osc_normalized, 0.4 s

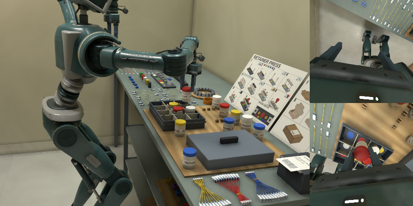R 448 -238 147, 0 0 -100, 51 -86 0, 44. L 240 258 325, 0 0 -100, 0 -100 0, 110. Base. Camera -271 -1431 566, 40 85 -34, 91 -41 4

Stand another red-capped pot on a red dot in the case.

[-0.005, -0.002, -0.188, 0.000, 0.000, 0.000, 0.28, 0.000, 0.000, 0.000, 0.000, 0.000, 0.000, -1.00, 0.000, 0.000, 0.000]
